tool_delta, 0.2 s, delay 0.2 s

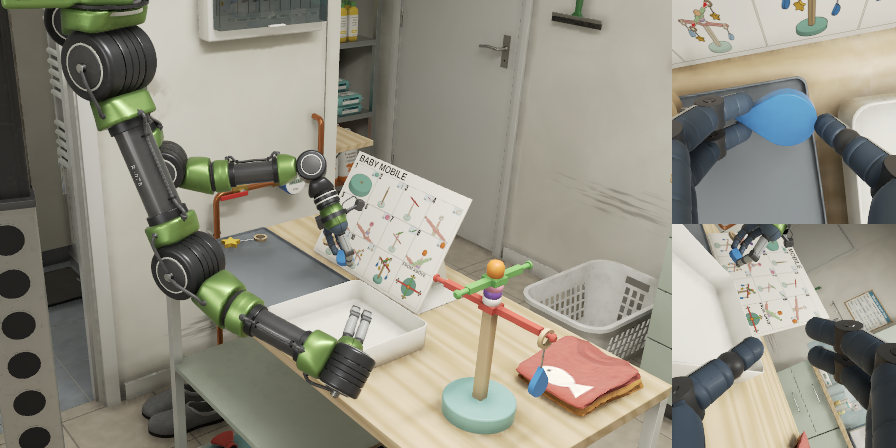R 63 811 1363, 18 -8 98, 32 -94 -14, 30, tips 0 -23 144, 12 24 146, -12 24 146. L 48 863 1784, 25 94 21, 39 10 -92, 44, tips 0 31 145, 12 -30 147, -12 -31 146. Base. Camera 964, 1 40 92, 100 -3 0

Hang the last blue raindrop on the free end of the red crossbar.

R497508536469479552496t500501501i500499501m500499501 L504550469505544549486t500492498i500506499m500507499
